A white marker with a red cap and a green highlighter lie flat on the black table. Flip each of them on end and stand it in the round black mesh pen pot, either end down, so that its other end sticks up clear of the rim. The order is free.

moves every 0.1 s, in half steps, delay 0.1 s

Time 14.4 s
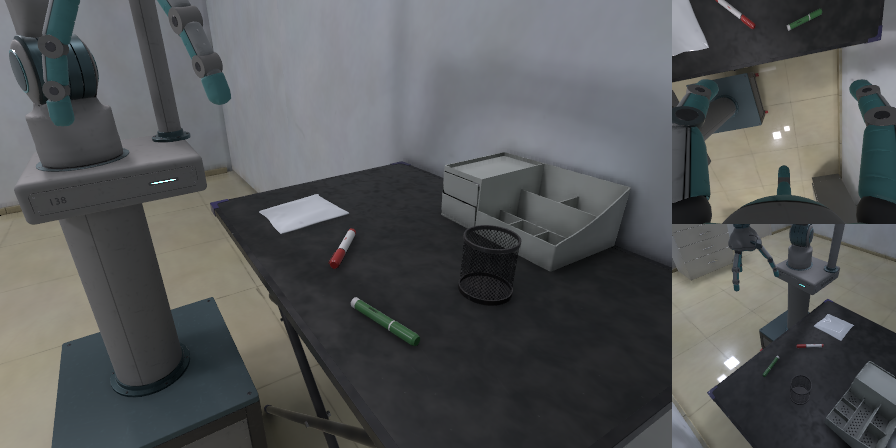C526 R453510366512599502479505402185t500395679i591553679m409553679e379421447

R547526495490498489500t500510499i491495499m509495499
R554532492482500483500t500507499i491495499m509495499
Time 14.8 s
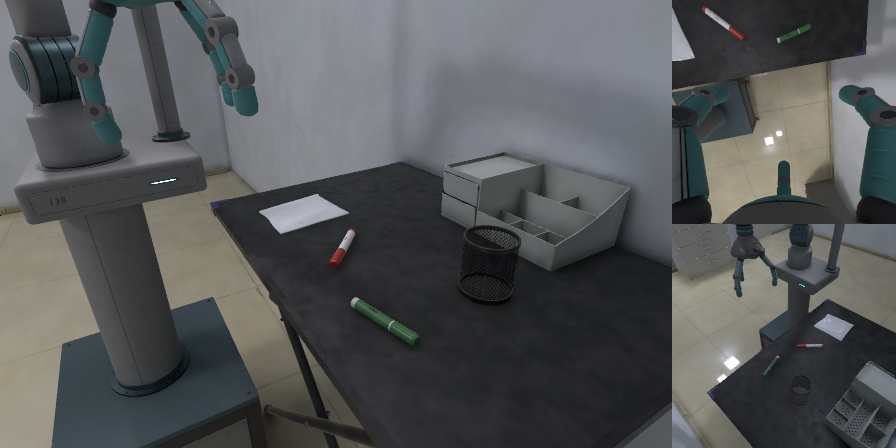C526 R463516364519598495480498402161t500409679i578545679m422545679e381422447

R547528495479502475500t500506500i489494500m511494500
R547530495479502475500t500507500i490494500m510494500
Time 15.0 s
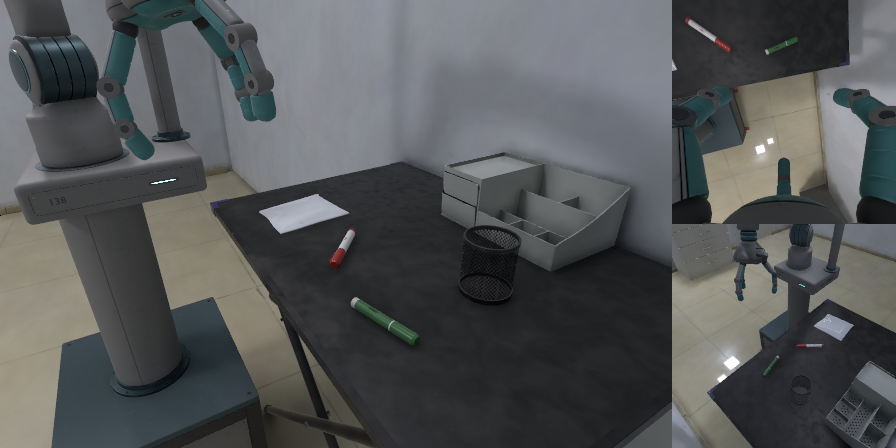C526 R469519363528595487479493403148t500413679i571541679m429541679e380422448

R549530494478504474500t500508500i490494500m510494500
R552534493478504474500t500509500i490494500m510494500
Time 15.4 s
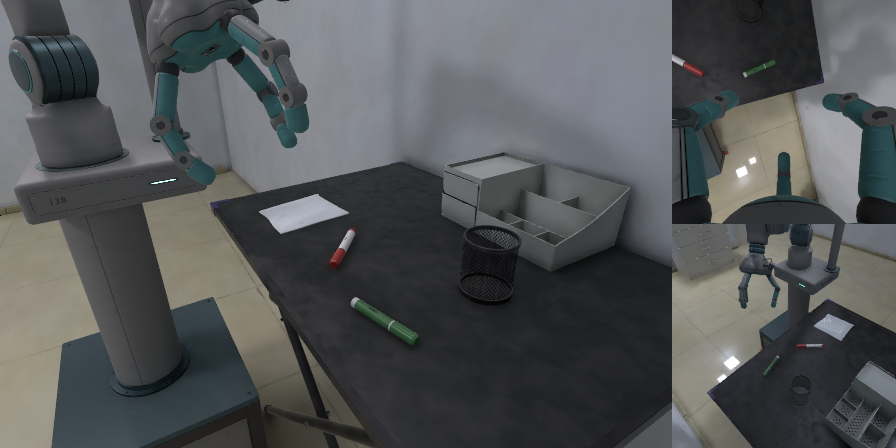C526 R480526361544586472474483405122t500423679i558534679m442534679e379422450

R572552488499502492500t500509500i490494500m510494500
R572554488503502497500t500509500i490494500m510494500
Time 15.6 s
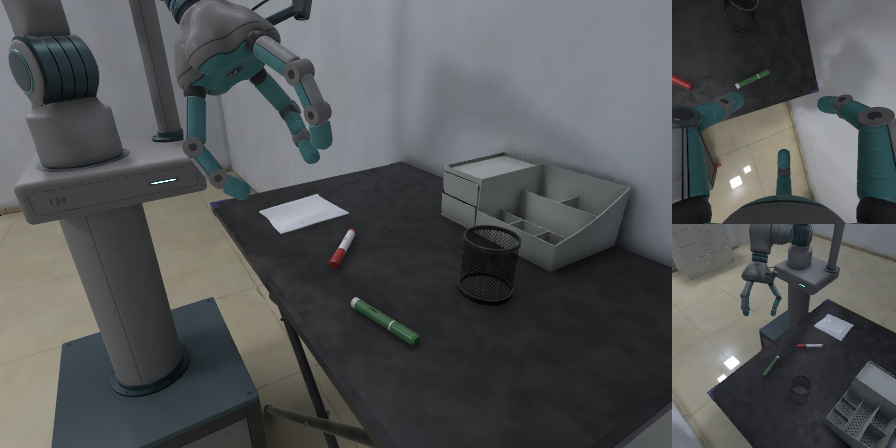C526 R486529360547583470473481406111t500428679i554531679m446531679e384424447

R569558487506504500500t500512500i490494499m510494499
R566560488510504505500t500512500i489494493m511494493
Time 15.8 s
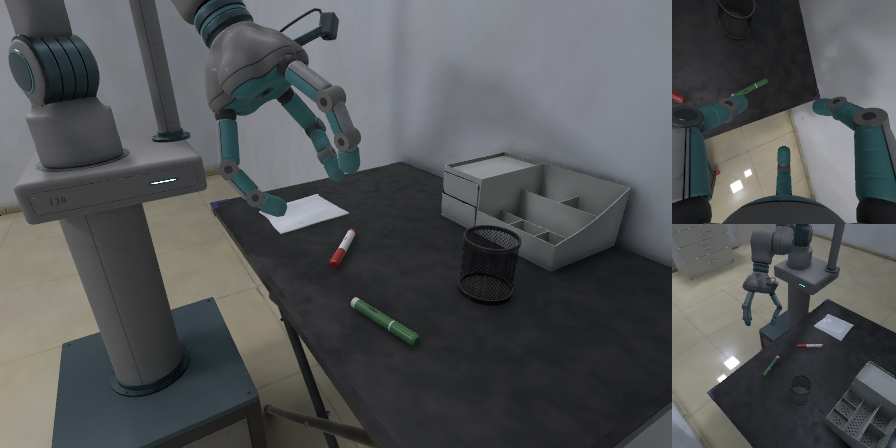C526 R496536359548583471471483406095t500435679i546527679m454527679e392427443

R558558491513504513500t500512500i490494489m510494489
R550554491515504520500t500512499i489493484m511493484
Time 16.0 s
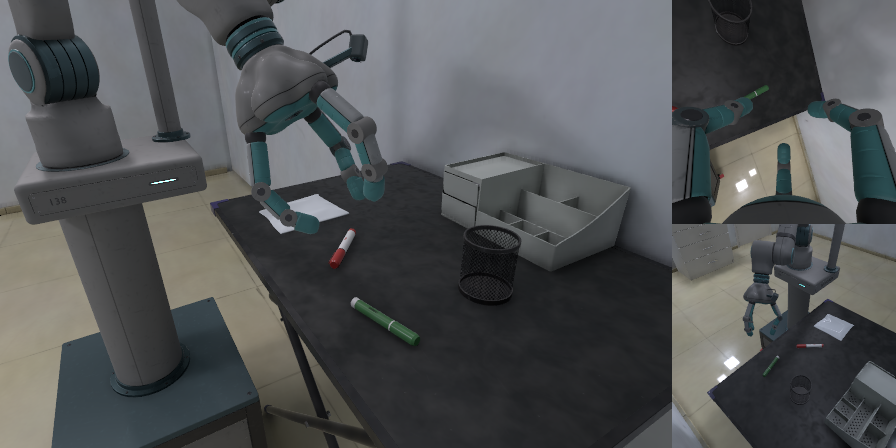C526 R503543358546585473470486406079t500443679i539523677m461523677e400431438

R544550491517502524500t500512494i491495489m509495489
R537546491517502524500t500511489i497498494m503498494
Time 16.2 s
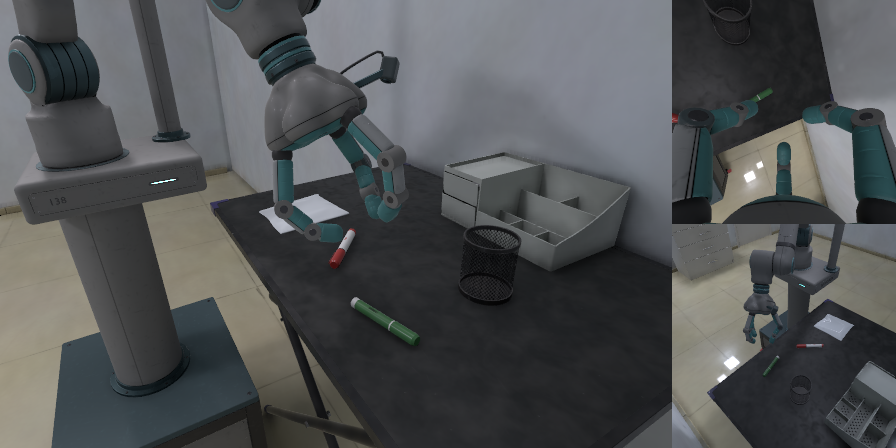C526 R508549357538589477470489405062t500451679i532518667m468518667e409436434

R533546493517504524500t500511486i498499498m502499498
R532548493517504524500t500510490i498499499m502499499
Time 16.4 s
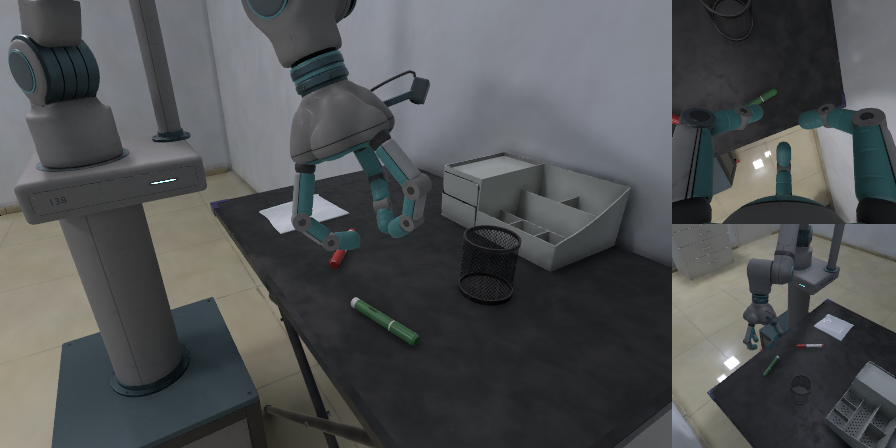C526 R512555356530594483470492405050t500459672i528516662m472516662e417442430

R530548494517504524500t500506500i493497497m507497497
R527548493515504525500t500495506i499500500m501500500e561596469
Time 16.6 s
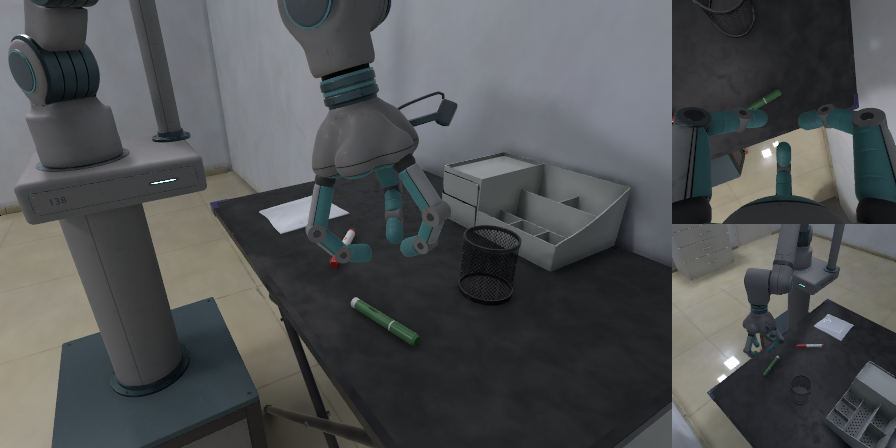C526 R515560356520597489469495405044t500466664i527515661m473515661e424450426

R525552493512504521500t500499499e552604474
R521558495510502518500t500502494i502501501m498501501e547606477
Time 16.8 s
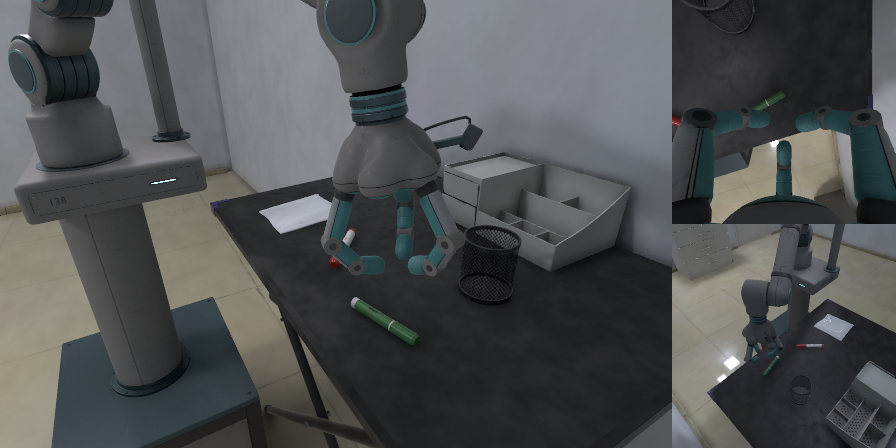C526 R518565355510599494468498405039t500466668i524514660m476514660e432460423

R520558495508502512500t500507493i494496496m506496496e538598481
R516558497504500507500t500502497i501500500m499500500
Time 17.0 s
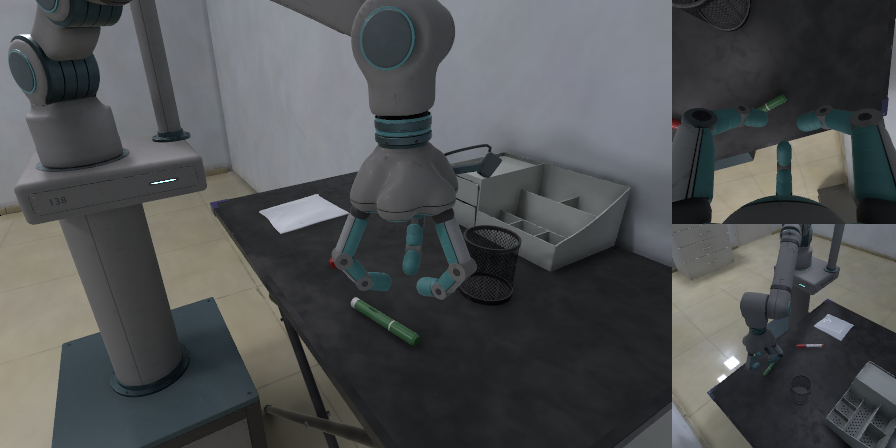C526 R520572355503600498467499406042t500467664i525515661m475515661e437472420

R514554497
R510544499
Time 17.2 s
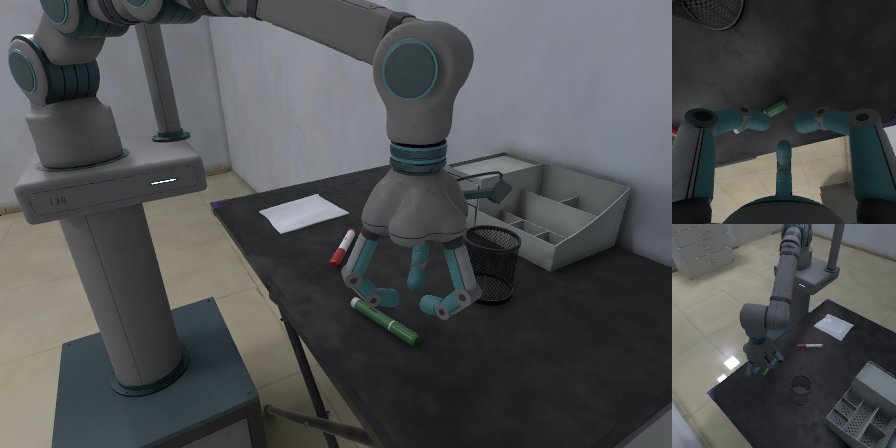C526 R522578355500600500466500406035t500470661i523513659m477513659e440481418

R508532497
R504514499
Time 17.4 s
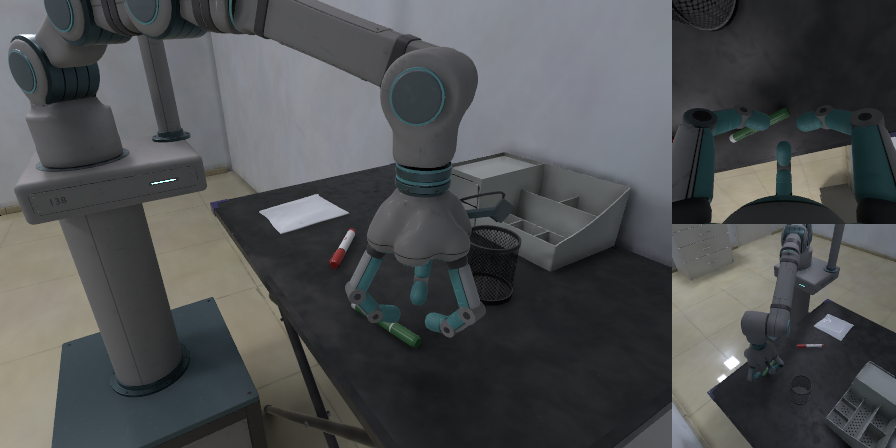C526 R523584354499600500467500406041t500469661i526515660m474515660e441486418

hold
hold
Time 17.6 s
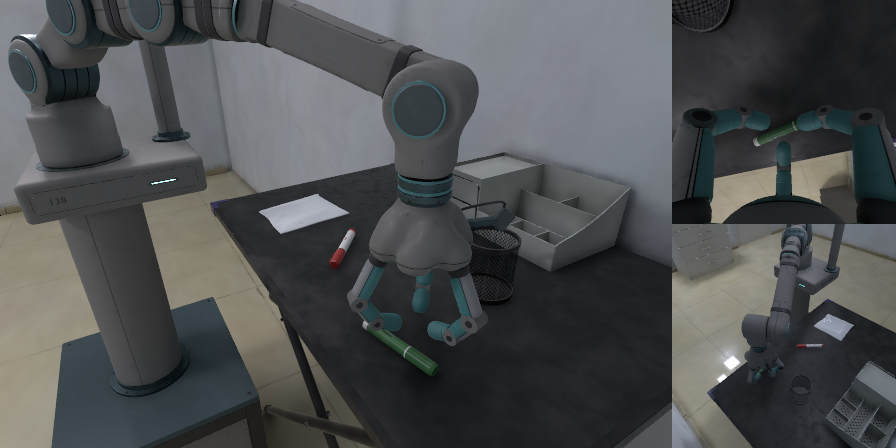C526 R523586354500600500467500406041t500469661i526515660m474515660e442487418

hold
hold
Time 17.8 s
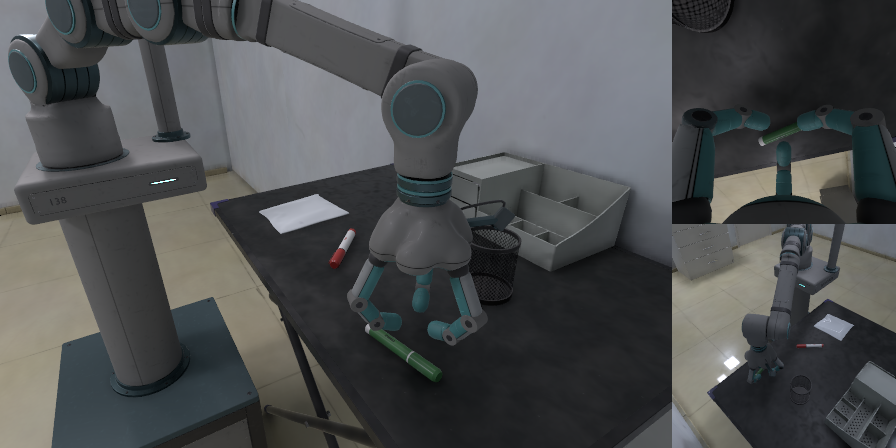C526 R523586354500600500467500406041t500469661i526515660m474515660e442487418

R501490496
R502480489499500498500
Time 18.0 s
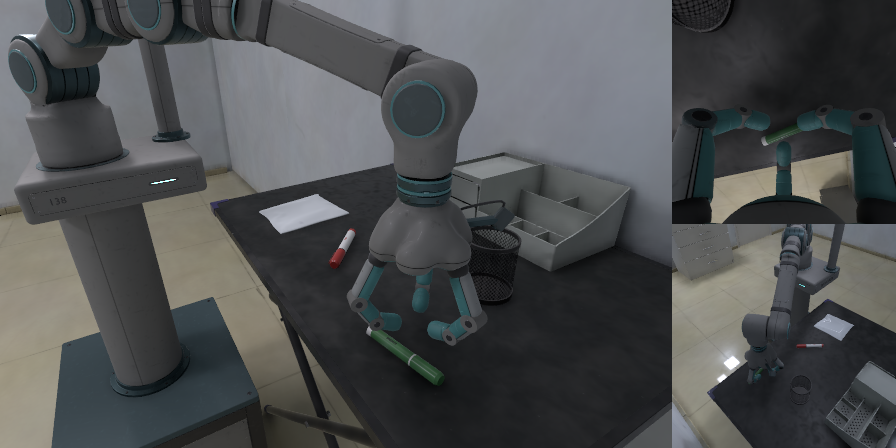C526 R523586354500600500467500406041t500469661i526515660m474515660e442487418

R507480470499502496500
R510488454496504495500
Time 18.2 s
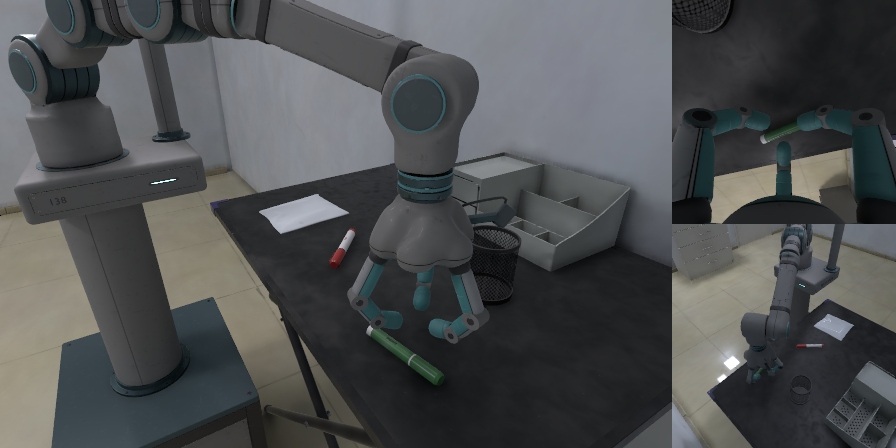C526 R524584353501600500467500406041t500469661i526515660m474515660e442486417

R510498448496506493500
R514500453496504493500
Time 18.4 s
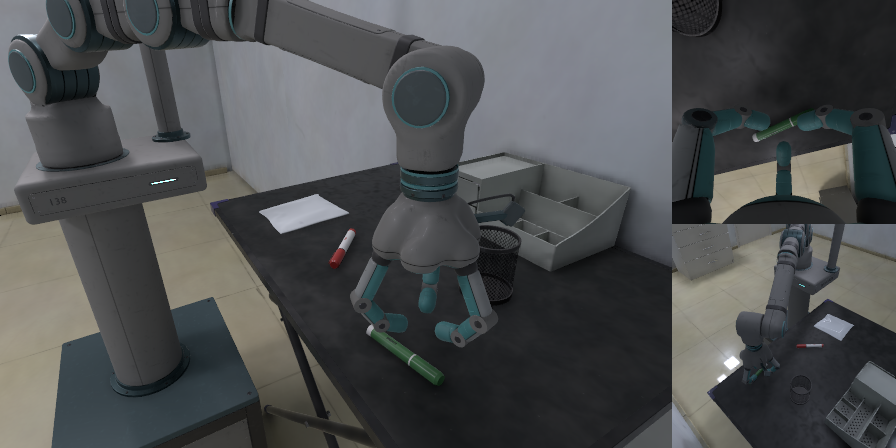C526 R525582348502600499465500406041t500469661i526515660m474515660e442489415

R509508465
R505512477499502498500
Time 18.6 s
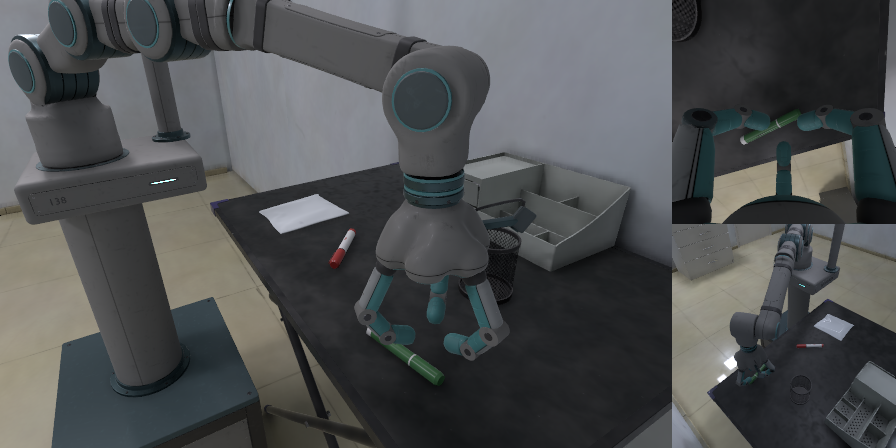C526 R526582343505600497464499407041t500469661i526515660m474515660e442494413

R502508489499502498500
hold
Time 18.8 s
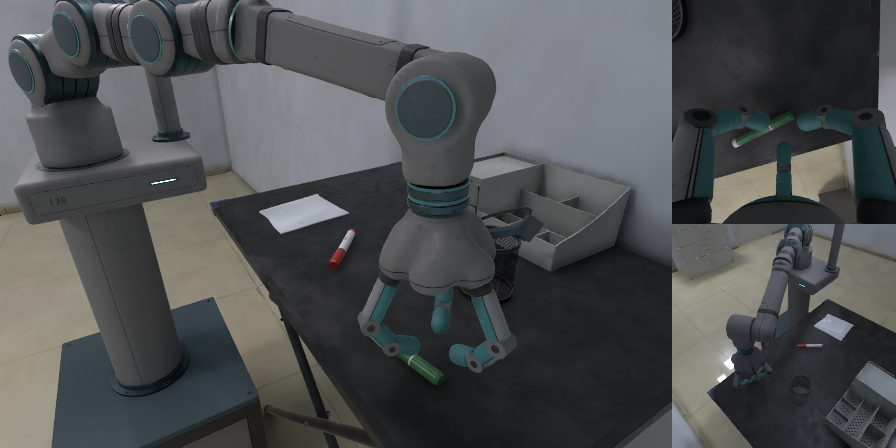C526 R527584340505600497463499407041t500469661i526515660m474515660e443498412

hold
hold
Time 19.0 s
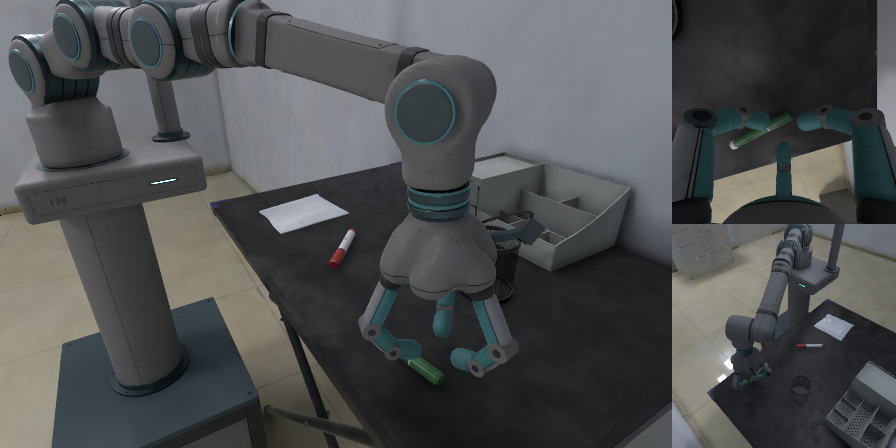C526 R527584340506600497463499407041t500469661i526515660m474515660e443499412

R500516494499502498500
R499530490
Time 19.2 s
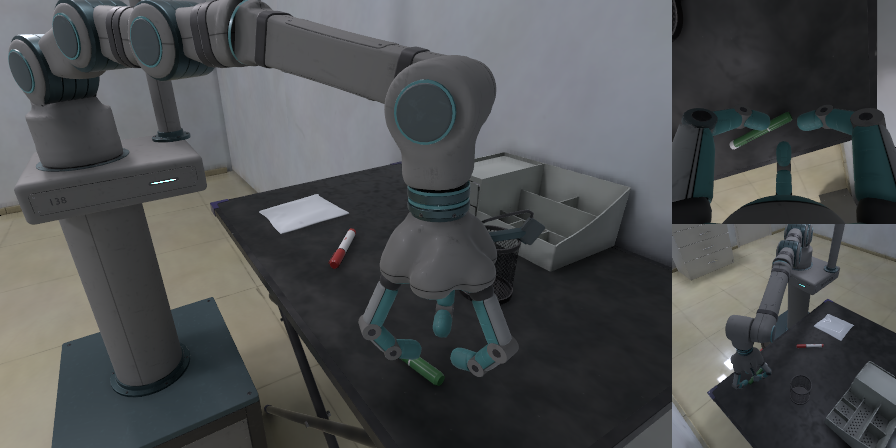C526 R527584340506600497463499407041t500469661i526515660m474515660e443498412

R497540491500502500500
R500538494497502499500
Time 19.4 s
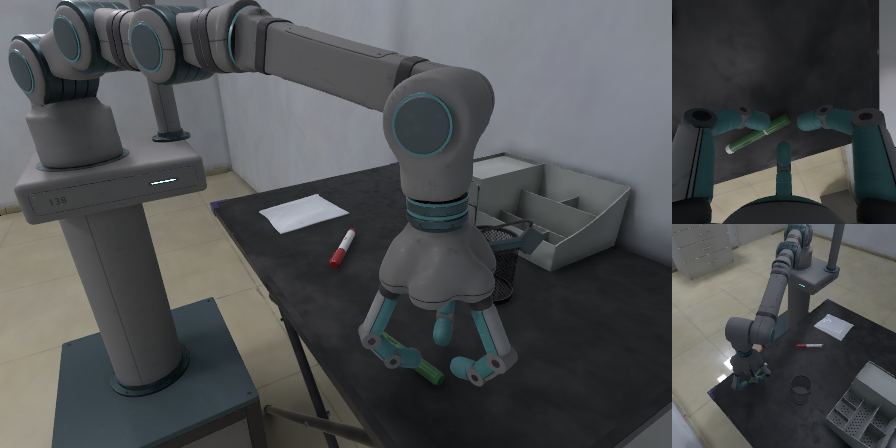C526 R527587339506600497462499408041t500469661i526515660m474515660e443501411

R499534498
R502520499
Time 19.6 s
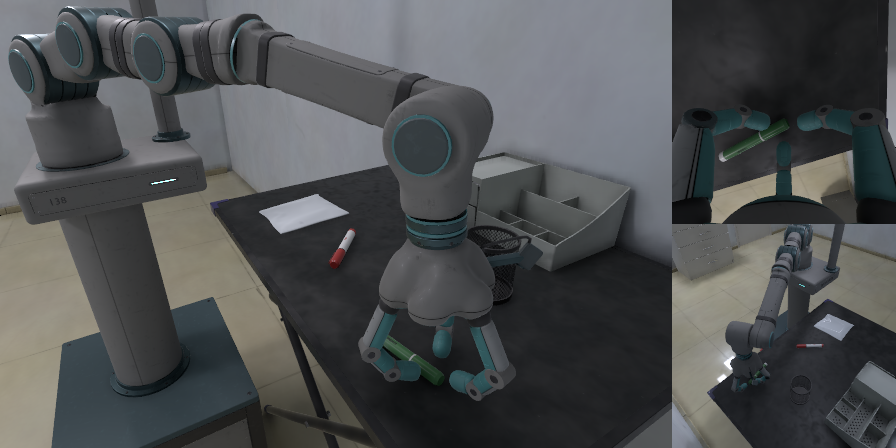C526 R527592338506600496461499408041t500469661i526515660m474515660e443504411

R502510499
hold
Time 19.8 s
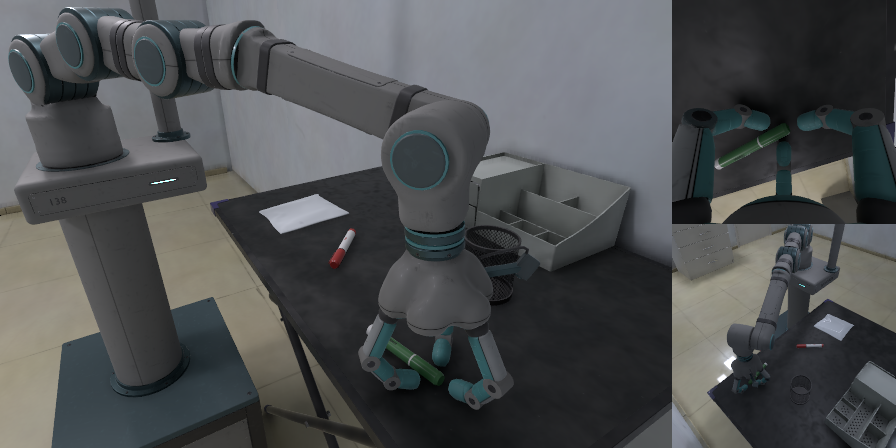C526 R527594338507600496461498408041t500469661i526515660m474515660e443505411

hold
hold
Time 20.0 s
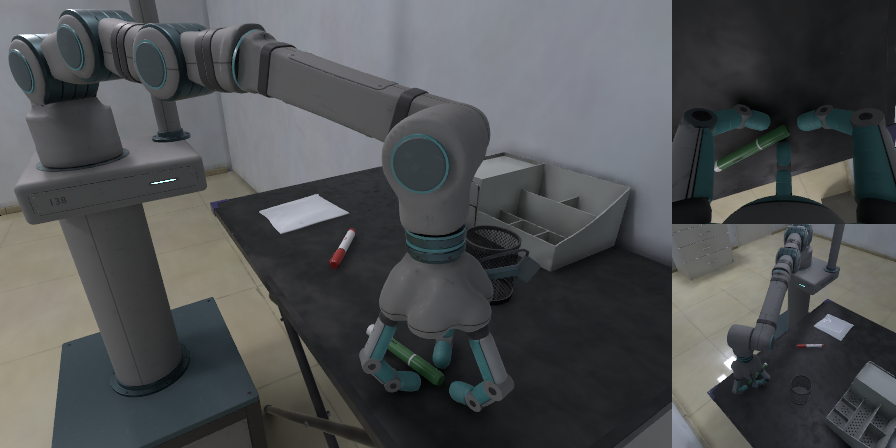C526 R527595338507600495461498408041t500469661i526515660m474515660e443506411

Rt500513500i490494501m510495501
hold
Rt500512500i489494500m510494501
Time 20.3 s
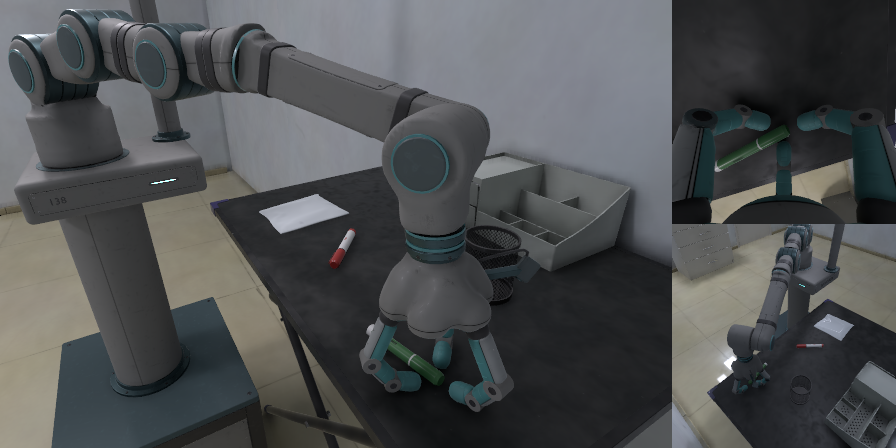C526 R527595338507600495461498408036t500472661i524514661m476514661e443506411

Rt500500499i497499498m502499499
Rt500501498i496498497m503498497
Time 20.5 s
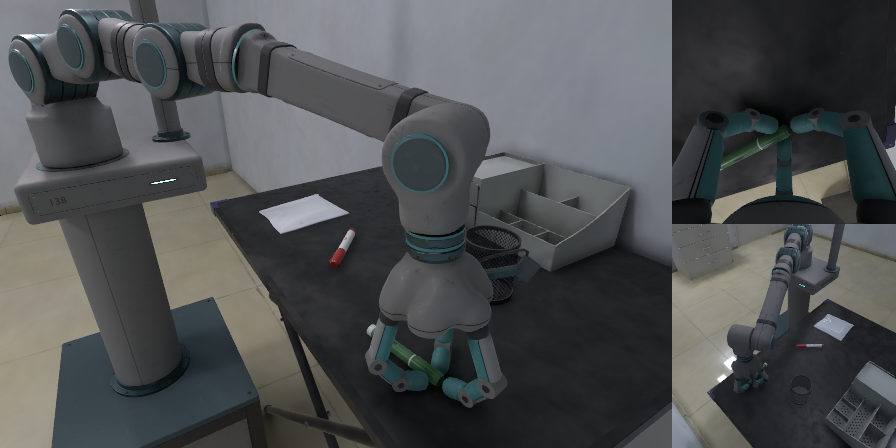C526 R527594338507600495461498408019t500481661i517509662m483510661e443506411

Rt500503496i495497495m505496495
R500492500
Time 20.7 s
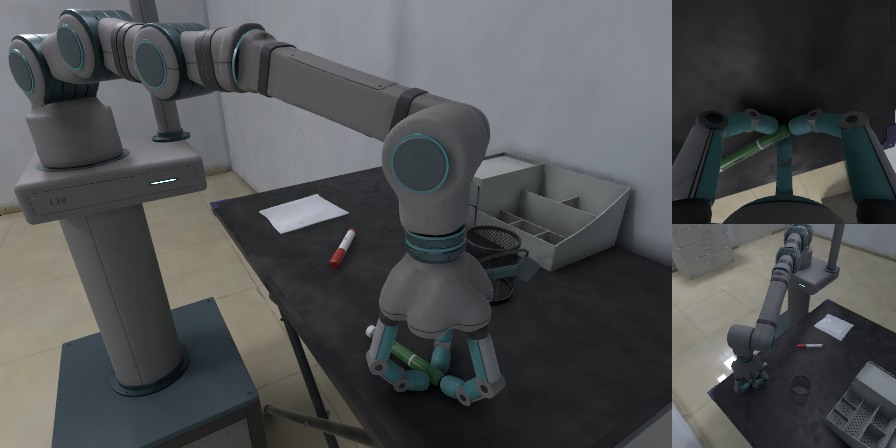C526 R527595338507600495461498408018t500480661i515509660m483510661e443506411

R500476500t500504498m505496497
R499452498t500503499i498499499m503497498
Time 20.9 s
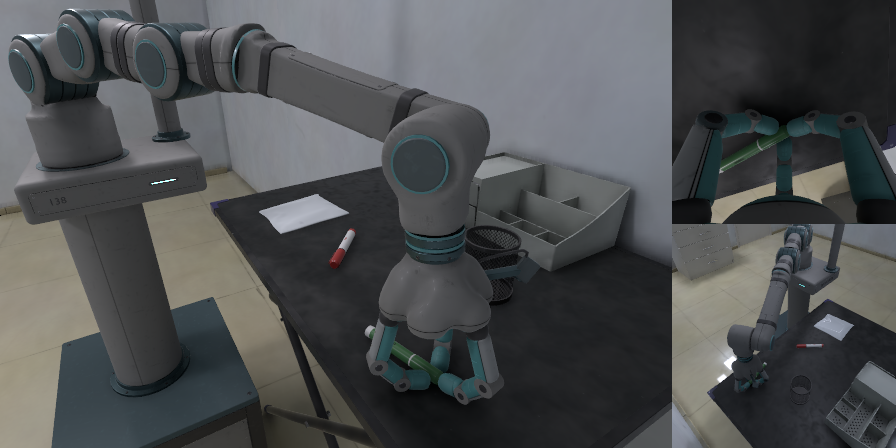C526 R527595338507600496461498408015t500481660i513508658m484510659e443505411

R500430500499500496500i500500501m502498499e492422503
R498424501495498491500e486394509
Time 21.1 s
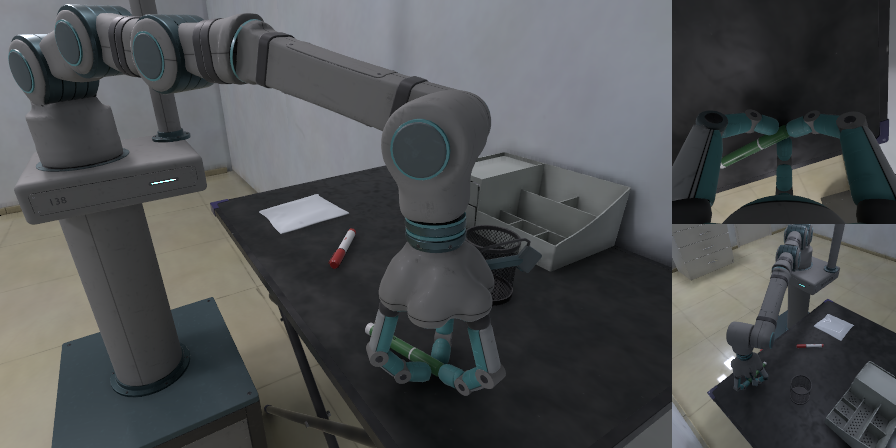C526 R527590338507600495461498408015t500481660i513507658m485510660e443502411

R498434501492496488500i499499499m503497498e479390513
R497448503491496486500i499499499m502497498e476396517
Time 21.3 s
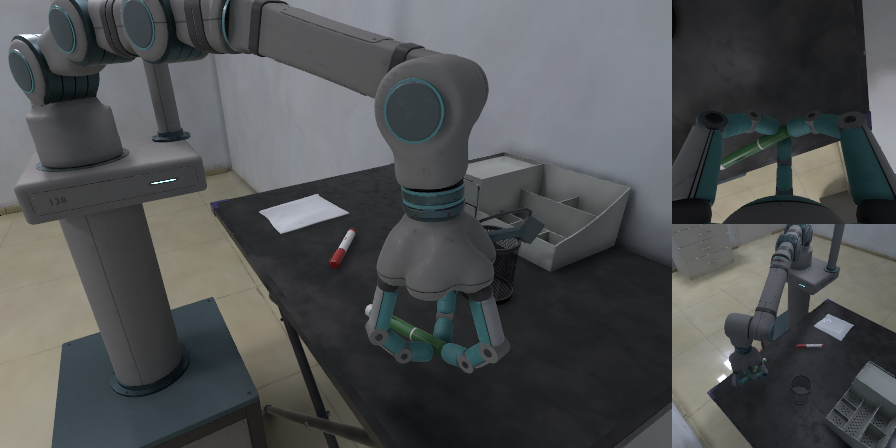C526 R527581338510599494462498408015t500482660i513508659m484510660e441490412

R497448503488494483500e472400518
R499444503485494480500e464400525
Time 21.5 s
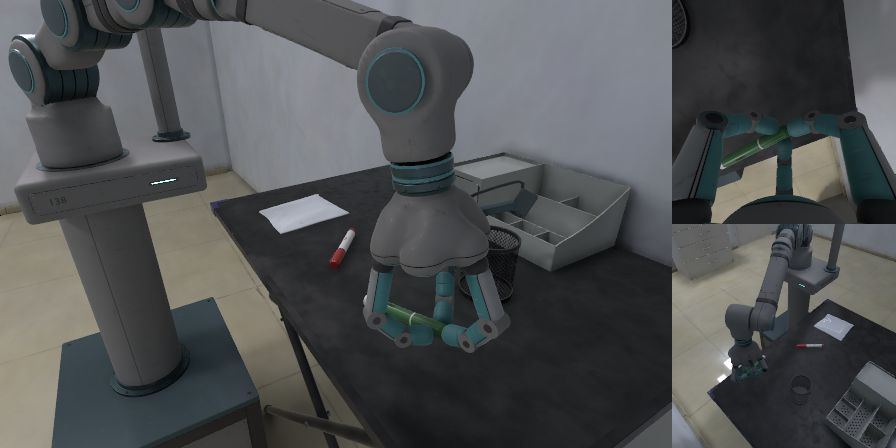C526 R527576338516598490463497407015t500482660i513508658m484510660e438478413

R500442506483492476500
R499442509480492473500
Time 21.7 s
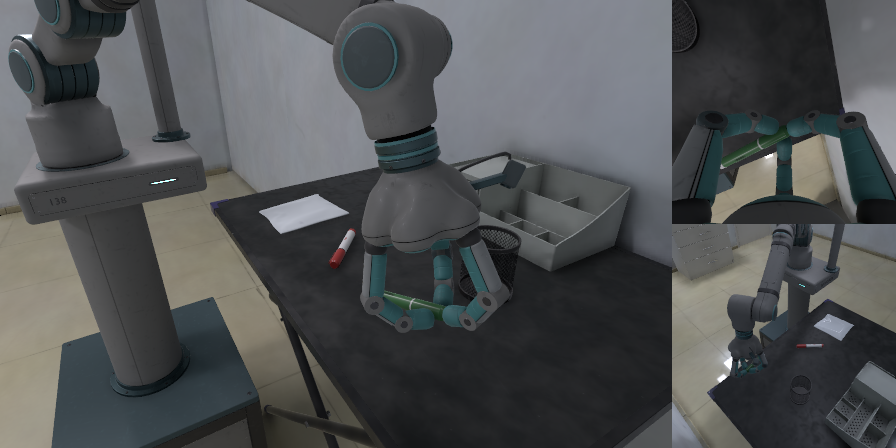C526 R527570338523596485465494407015t500482660i513508658m484510660e435467416

R499442511478492474500
R503442514478490474500
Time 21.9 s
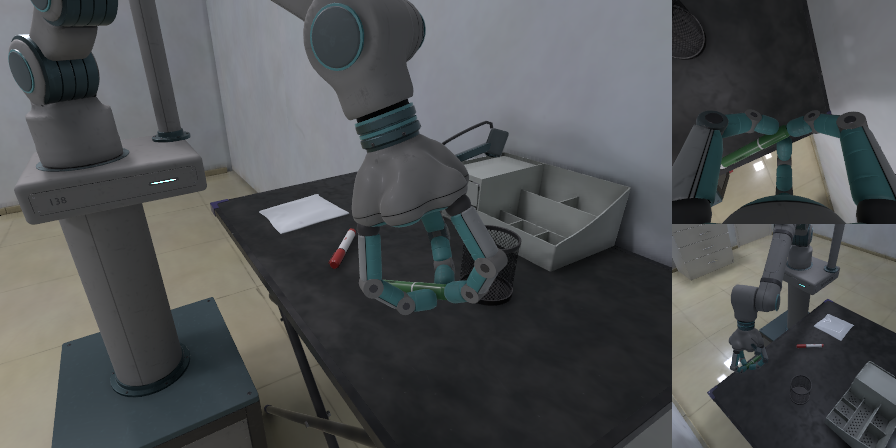C526 R527563339534592479467491406015t500482660i513508658m484510660e430458419

R505442515478490474500
R508444516478490474500
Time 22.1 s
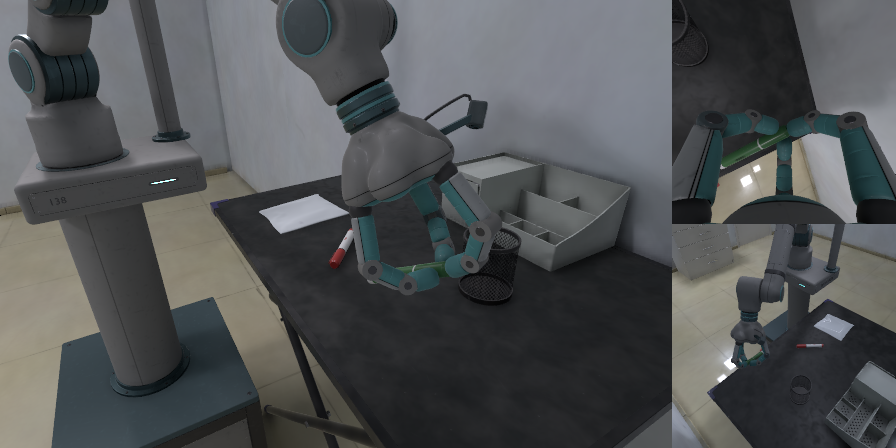C526 R528556340544586473470486406015t500482660i513508658m484510660e425450423

R512448521478490474500
R513452525478490474500
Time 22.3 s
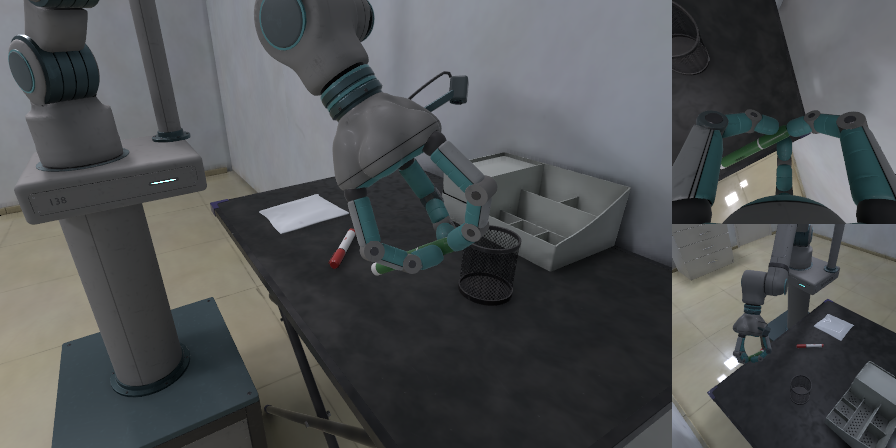C526 R529550342553578468471481406015t500482660i513508658m484510660e420445426

R515454531478490474500
R519460536478490474500
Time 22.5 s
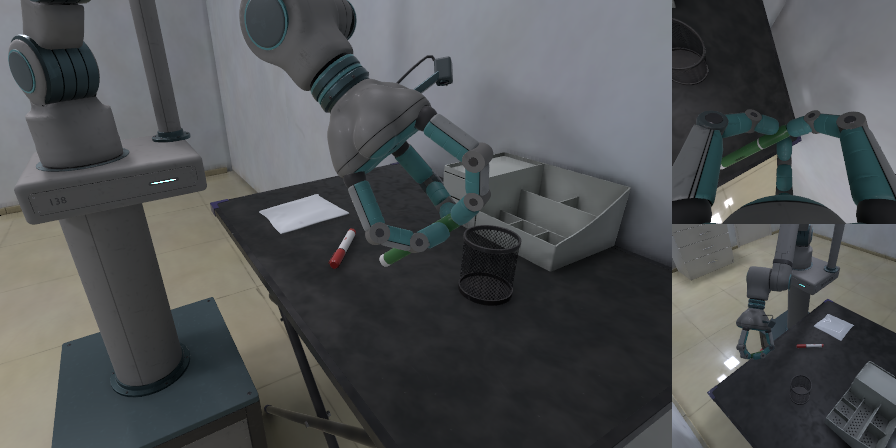C526 R531544344562570464473476407015t500482660i513508658m484510660e417441430

R524466540478488474500
R526476544478488474500
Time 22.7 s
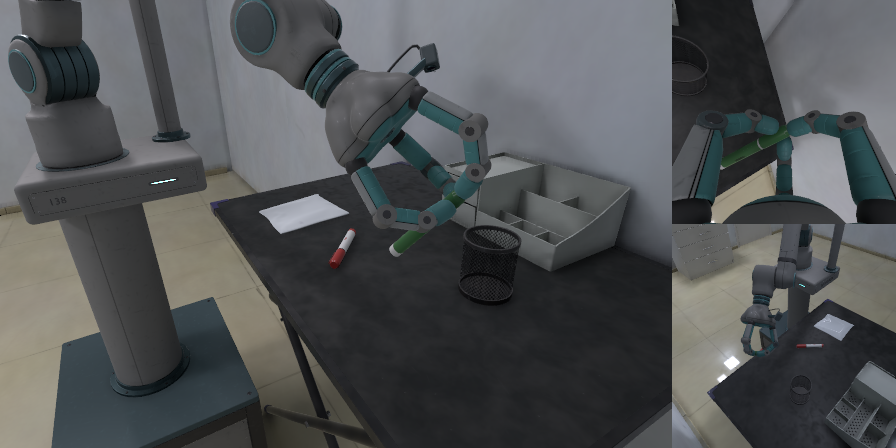C526 R533539348570560462474471408015t500482660i513508658m484510660e414439432

R529482547478488474500
R529490547480488473500i498498498m503495497
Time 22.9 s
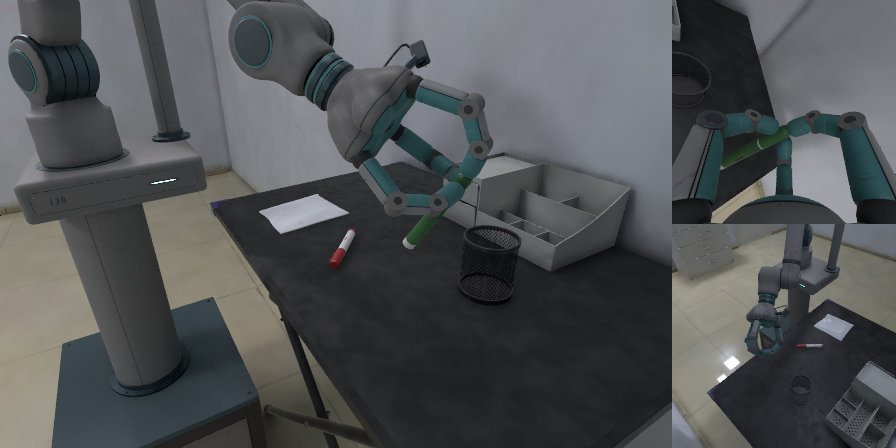C526 R536536353577550461475466409015t500482660i513508658m484510660e413438434

R529496549480488471500t500504498i498497498
R529502549480488471500m504495497
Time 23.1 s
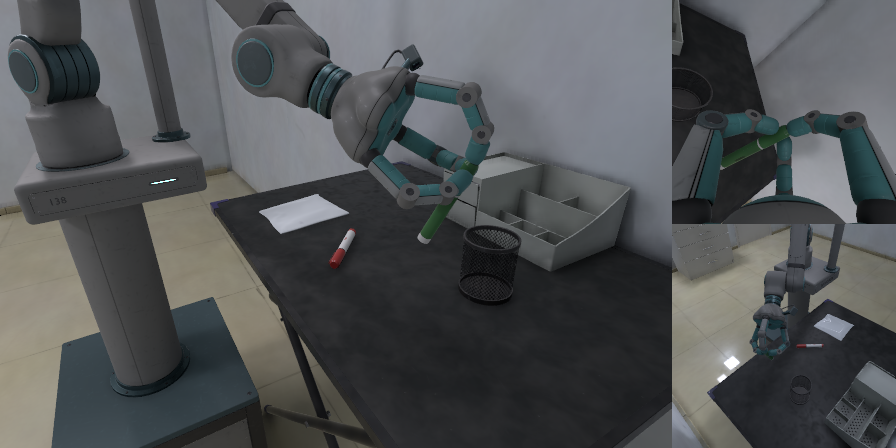C526 R540534358583539461476462411015t500481660i513508658m484509660e415439436

R532504550480490471500
R535506552480490471500
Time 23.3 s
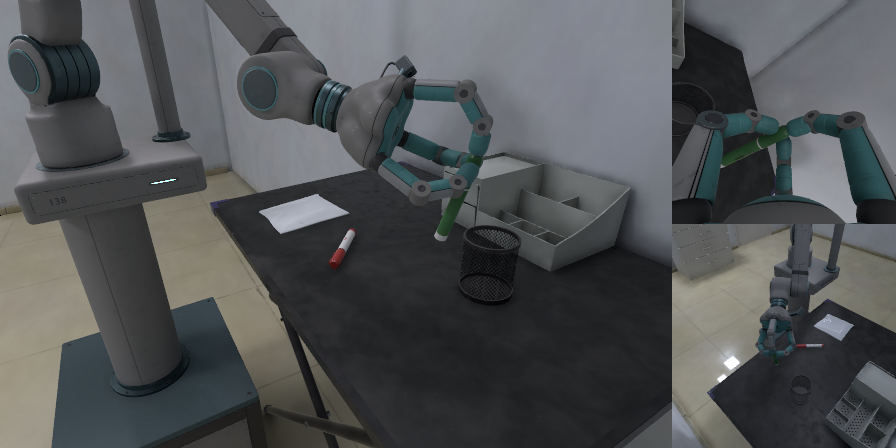C526 R543534363588527462475458413015t500481660i513507658m484509660e417442436

R536504555480488471500
R540506560483488476500
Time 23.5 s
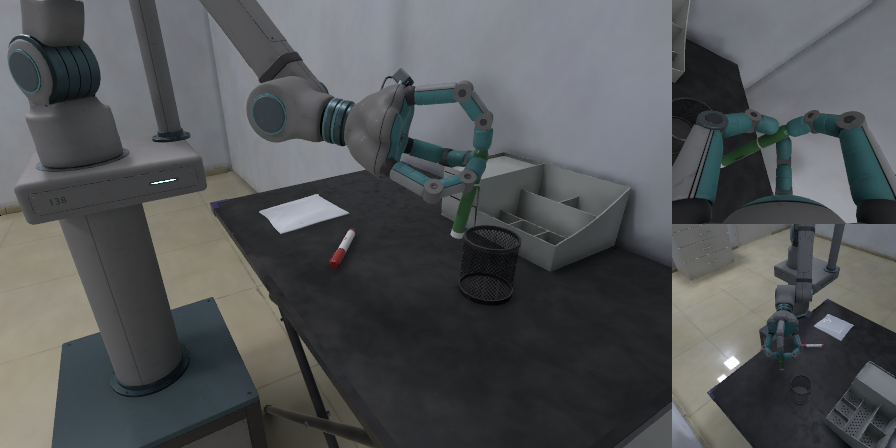C526 R547534369592514463473454415015t500481660i513507658m484509660e421446437

R541508564487488481500
R534510550494492487500i499499499m502496498
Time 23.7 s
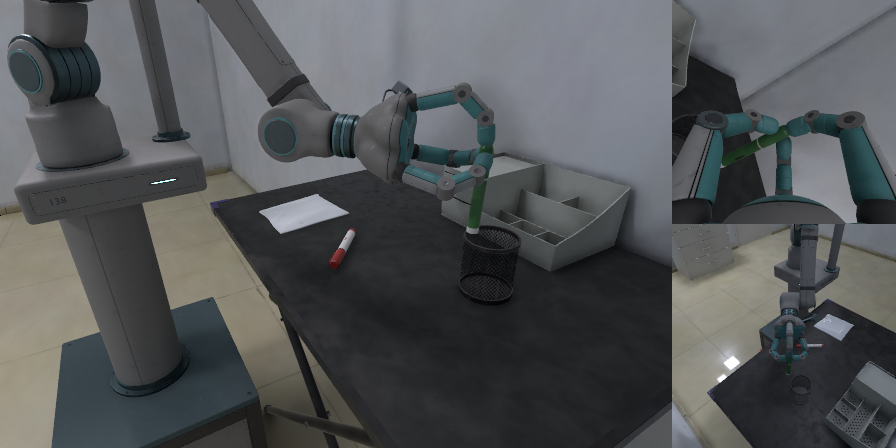C526 R551534376594504467473451417015t500481660i513507658m484509660e426450438

R522516535498494494500t500503498m502497498
R513510519
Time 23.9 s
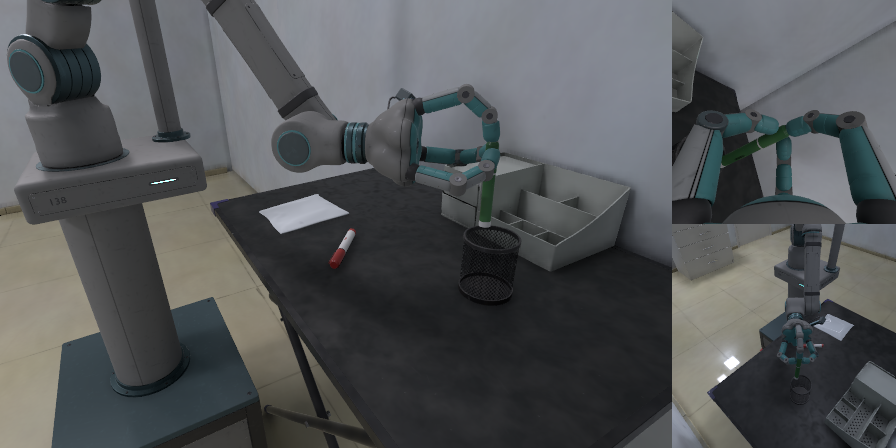C526 R555535382595498470473450418015t500481660i513507658m484509660e429454439

Rm502497498
Ri500499500
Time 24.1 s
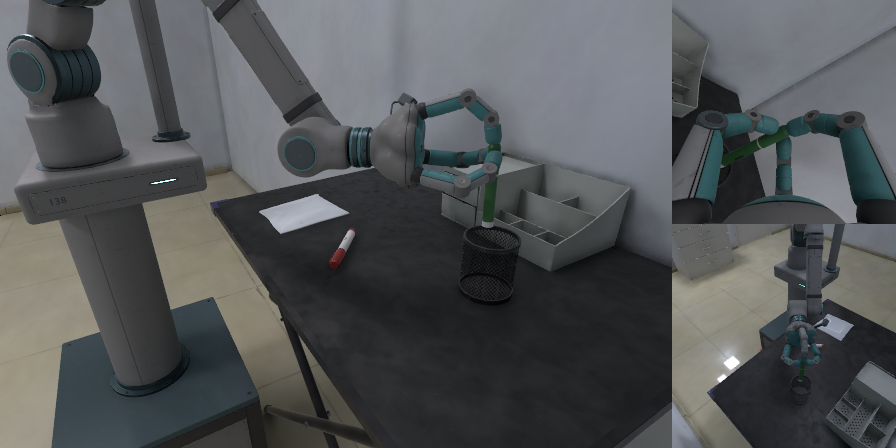C526 R556536384596497471474450417015t500481660i513507658m484509660e431455440

hold
R499502498
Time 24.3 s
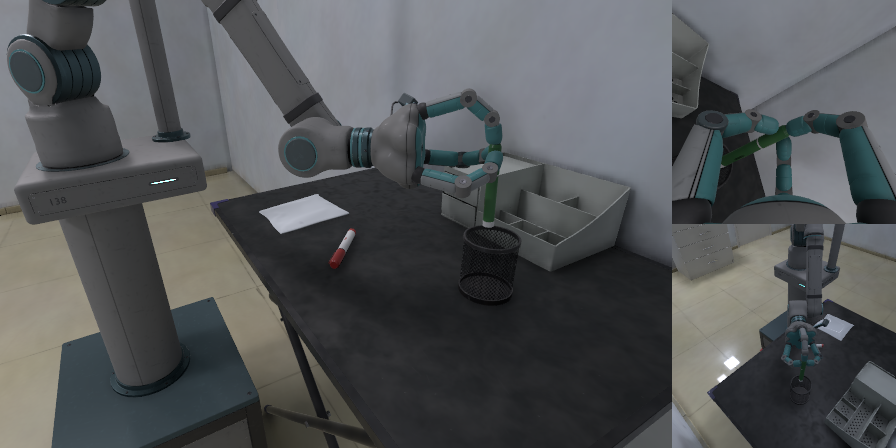C526 R557536384596497471474450417015t500481660i513507658m484509660e431455440

R497516499
R494534502503500501500
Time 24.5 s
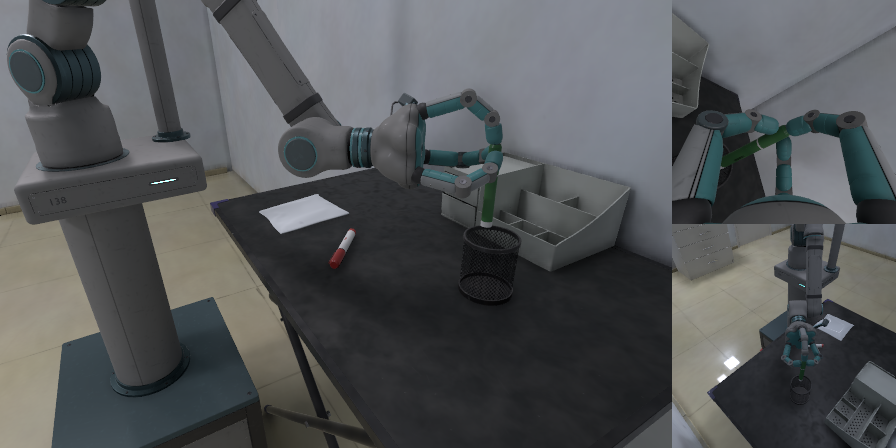C526 R556536384596497471474450417015t500481660i513507659m484509660e431456439

R492552503506500504500
R492562501506500504500
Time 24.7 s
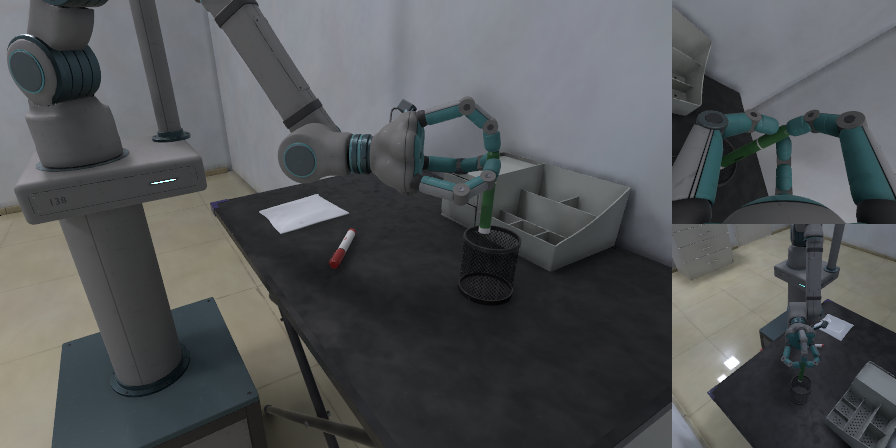C526 R556540384596498471474451417015t500481660i513507659m484509660e432457439

R490568501505500502500
R492566501503500503500
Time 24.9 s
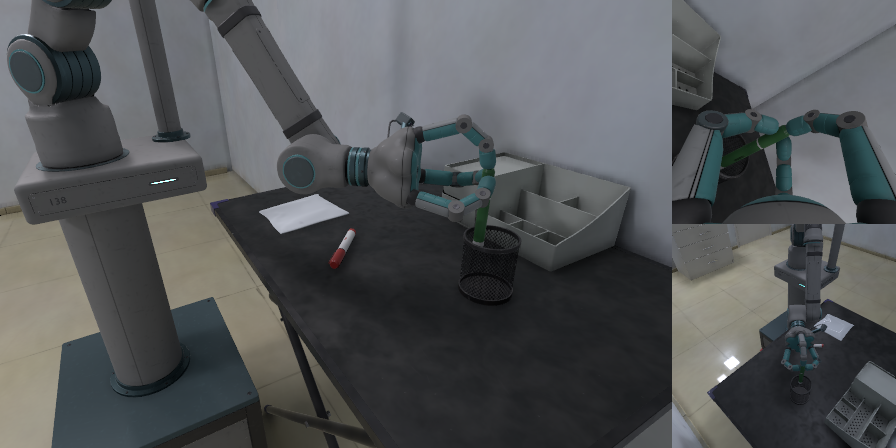C526 R555547384596500471475452416015t500481660i513507659m484509660e434460439

R494556500
R498542501
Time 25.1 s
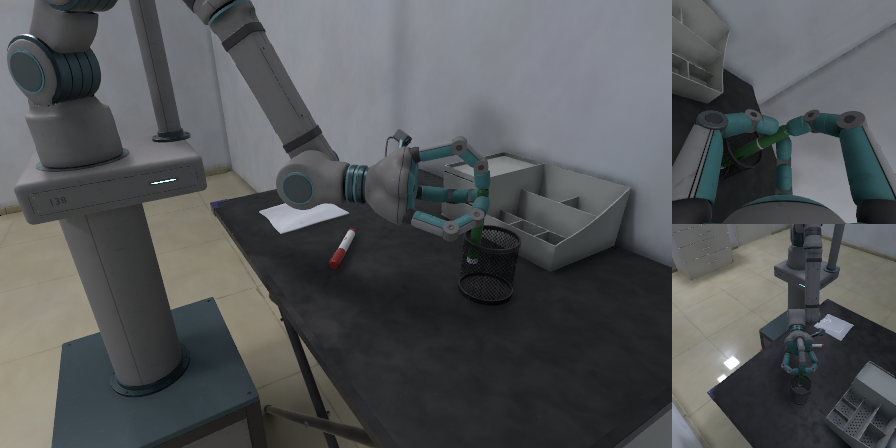C526 R554554385596502471476453415015t500481660i513507659m484509660e436465438

R498530501
R500520500
